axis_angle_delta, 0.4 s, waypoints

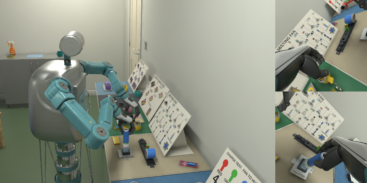R 389 -69 153, 0 1 -100, 100 8 0, 23, tips 16 28 124, 23 64 124, 6 69 125. L 421 201 133, 0 0 -100, -97 26 0, 30, tips 15 -24 125, 23 -69 125, 7 -69 125. Base. Camera 440 -1494 920, 1 94 -34, 100 0 2

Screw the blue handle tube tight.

right position: -0.1 0.0 0.0; rotation: -0.06 -0.02 -1.00 13.2; gripper: 0.8; thumb: 0.1 2.6 -0.9; index: -0.2 -1.0 -0.3; middle: -0.1 -1.7 -0.7
left position: 0.0 0.0 0.0; gripper: 3.1; thumb: 0.0 0.0 0.0; index: 0.0 0.0 0.0; middle: 0.0 -0.1 0.0
